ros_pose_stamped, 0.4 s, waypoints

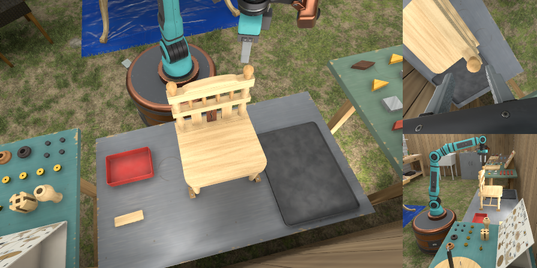R 462 -505 515, 0 0 -100, 0 100 0, 48. Base. Camera 462 -999 970, -14 45 -88, 98 19 -6
pose: {position: {x: 0.4617, y: -0.5047, z: 0.5147}, orientation: {x: 0.000, y: -1.000, z: -0.001, w: 0.002}}
gripper: {position: 0.0483}
base: {forward: 0.0000, left: 0.0000, turn_left: 0.000}

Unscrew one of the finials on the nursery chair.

pose: {position: {x: 0.4752, y: -0.5012, z: 0.4290}, orientation: {x: 0.000, y: -1.000, z: 0.002, w: -0.001}}
gripper: {position: 0.0443}
base: {forward: 0.0000, left: 0.0000, turn_left: 0.002}
